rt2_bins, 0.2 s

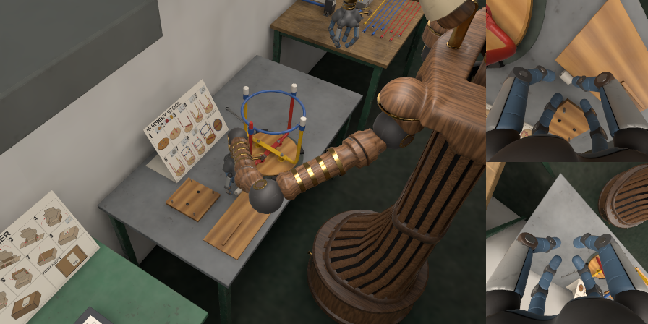R 539 -473 389, 0 0 -100, 4 100 0, 40, tips 0 -30 179, 30 0 179, 0 30 179, -30 0 179. L 617 314 79, 0 -1 -100, -100 2 0, 35, tips 0 27 179, 44 0 179, 0 -27 179, -58 0 184. Base. Camera -38 1306 1579, 35 -55 -75, -84 -54 1

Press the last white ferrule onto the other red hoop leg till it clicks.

0 128 128 128 128 128 128 202 128 128 128 128 128 128 128 128 128 128 128 128 128 128 128 128 128 128 210 128 128 128 128 128 128 128 128 128 124 128 128 128 128 128
